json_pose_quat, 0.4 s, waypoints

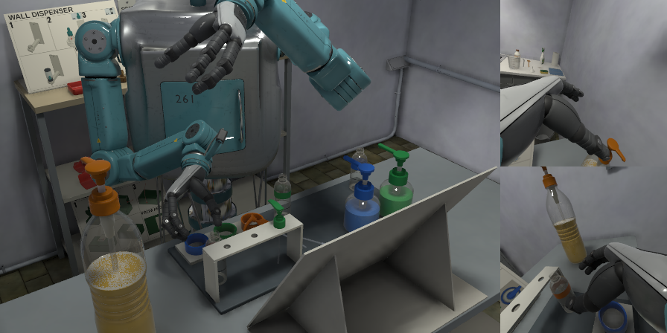R 471 -8 106, 73 41 -54, 49 -87 0, 58, tips 15 10 124, 24 83 125, 6 84 125. L 634 -10 480, 42 -76 -49, -89 -45 -7, 96, tips 15 12 123, 21 -106 124, 4 -106 125. Base. Camera 1332 51 707, -88 4 -48, 6 100 -2
{"right": {"position": [0.471, -0.008, 0.106], "rotation": [0.121, -0.849, -0.224, -0.463], "gripper": 0.058, "thumb": [0.015, 0.010, 0.124], "index": [0.024, 0.083, 0.125], "middle": [0.006, 0.084, 0.125]}, "left": {"position": [0.634, -0.010, 0.480], "rotation": [0.238, 0.728, -0.466, 0.444], "gripper": 0.096, "thumb": [0.015, 0.012, 0.123], "index": [0.021, -0.106, 0.124], "middle": [0.004, -0.106, 0.125]}, "base": [0.000, 0.000, 0.000]}

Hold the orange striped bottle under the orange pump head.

{"right": {"rotation": [0.122, -0.849, -0.224, -0.463]}, "left": {"position": [0.666, -0.086, 0.455], "rotation": [0.280, 0.705, -0.539, 0.368]}}
